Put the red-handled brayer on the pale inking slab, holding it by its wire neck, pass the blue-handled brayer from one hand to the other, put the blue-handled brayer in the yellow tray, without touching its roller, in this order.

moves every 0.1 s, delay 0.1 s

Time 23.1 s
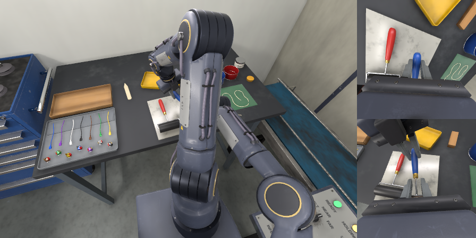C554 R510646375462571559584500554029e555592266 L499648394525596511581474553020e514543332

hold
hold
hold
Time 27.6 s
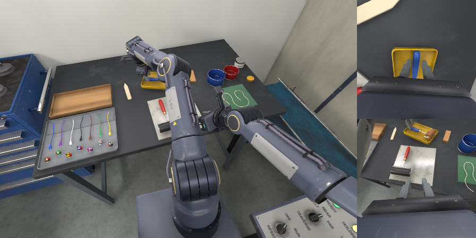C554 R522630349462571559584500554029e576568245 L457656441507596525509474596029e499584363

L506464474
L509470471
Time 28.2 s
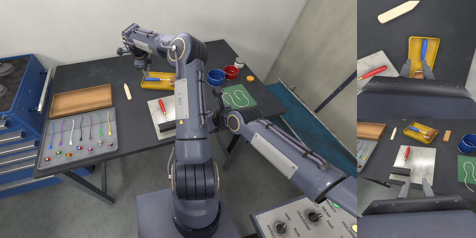C554 R522630349462571559584500554029e576568245 L461639428507596526509473596029e508566355

hold
hold
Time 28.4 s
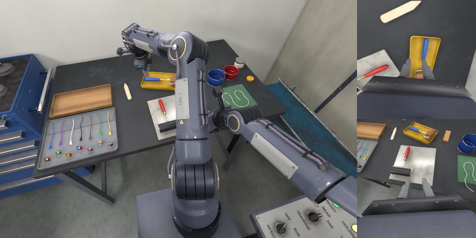C554 R522630349462571559584500554029e576568245 L461639427507596525509474596029e508566355

hold
hold
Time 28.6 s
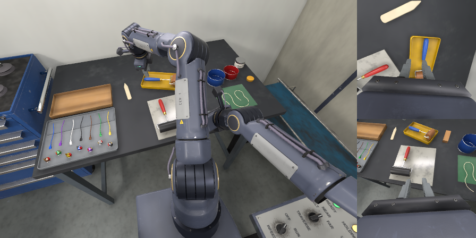C554 R522630349462571559584500554029e576568245 L461639427507597525509474596029e508566355

hold
hold
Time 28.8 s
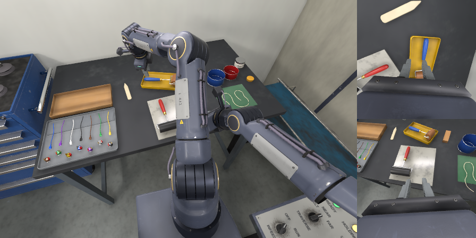C554 R522630349462571559584500554029e576568245 L461639427507597525509474596029e508566355

hold
hold
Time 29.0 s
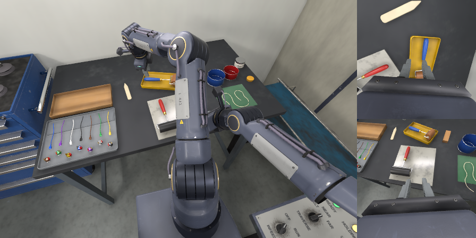C554 R522630349462571559584500554029e576568245 L461639427507597525509474596029e508566355

hold
hold
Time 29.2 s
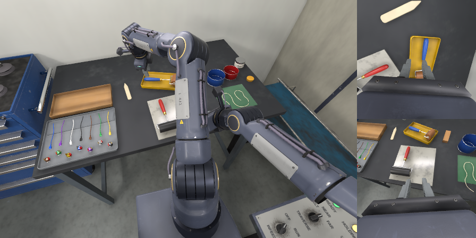C554 R522630349462571559584500554029e576568245 L461639427507597525509474596029e508566355

done
